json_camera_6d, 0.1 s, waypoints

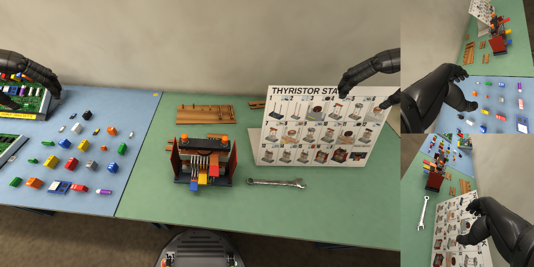R 400 -86 384, 0 62 79, -87 -39 31, 70, tips 15 4 124, 21 89 125, 4 89 126, -12 89 122, -27 91 108. L -404 -85 386, 0 62 79, -86 40 -31, 70, tips 15 -4 124, 21 -89 125, 4 -89 125, -13 -90 121, -28 -91 108. Base. Head 0 48. Camera 567, 0 -62 -78
{"right": {"position": [0.400, -0.086, 0.384], "rotation": [-0.497, 0.681, -0.537, -0.868, -0.391, 0.307], "gripper": 0.070, "thumb": [0.015, 0.004, 0.124], "index": [0.021, 0.089, 0.125], "middle": [0.004, 0.089, 0.126], "ring": [-0.012, 0.089, 0.122], "little": [-0.027, 0.091, 0.108]}, "left": {"position": [-0.404, -0.085, 0.386], "rotation": [0.505, 0.677, -0.535, -0.863, 0.397, -0.312], "gripper": 0.070, "thumb": [0.015, -0.004, 0.124], "index": [0.021, -0.089, 0.125], "middle": [0.004, -0.089, 0.125], "ring": [-0.013, -0.090, 0.121], "little": [-0.028, -0.091, 0.108]}, "base": [0.000, 0.000, 0.000], "head": [0.000, 0.837]}

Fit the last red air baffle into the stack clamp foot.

{"done": true}
